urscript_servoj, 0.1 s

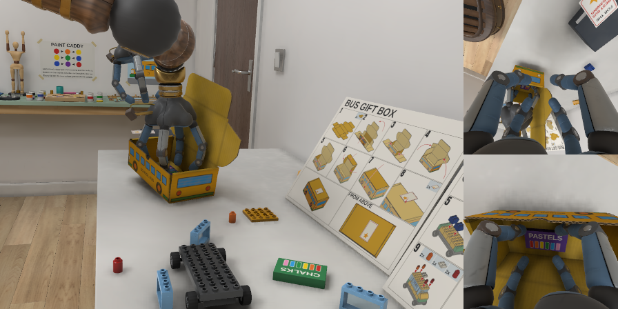R joints 34 73 -99 98 69 -83 17, 680 -92 64, 5 0 -100, 66 75 3, 85, tips 0 -53 179, 53 0 178, 0 52 178, -54 1 178. L joints 46 98 -103 108 97 -56 -52, 686 120 219, 11 -30 -95, 39 89 -24, 59, tips 0 40 179, 39 0 179, 0 -39 179, -39 0 179. Torso joints 322. Base. Camera 191 -1131 371, 53 82 -23, 84 -53 6
servoj([0.6001, 1.2796, -1.7228, 1.7070, 1.2068, -1.4451, 0.3032]) # right
rq_move(144) # right
set_thumb([0.000, -0.053, 0.179]) # right
set_index([0.053, 0.000, 0.178]) # right
set_middle([0.000, 0.052, 0.178]) # right
set_ring([-0.054, 0.001, 0.178]) # right
servoj([0.8033, 1.7165, -1.8025, 1.8915, 1.6920, -0.9825, -0.9138]) # left
rq_move(178) # left
set_thumb([0.000, 0.040, 0.179]) # left
set_index([0.039, 0.000, 0.179]) # left
set_middle([0.000, -0.039, 0.179]) # left
set_ring([-0.039, 0.000, 0.179]) # left
set_torso([0.322])
set_base([0.000, 0.000, 0.0000])

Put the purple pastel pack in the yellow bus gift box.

servoj([0.6176, 1.3297, -1.6886, 1.7781, 1.2573, -1.4890, 0.3382]) # right
rq_move(145) # right
set_thumb([0.000, -0.051, 0.179]) # right
set_index([0.053, -0.001, 0.178]) # right
set_middle([-0.002, 0.053, 0.179]) # right
set_ring([-0.052, 0.001, 0.179]) # right
set_index([0.040, 0.000, 0.179]) # left
set_ring([-0.040, 0.000, 0.179]) # left
set_base([0.000, 0.000, 0.0001])
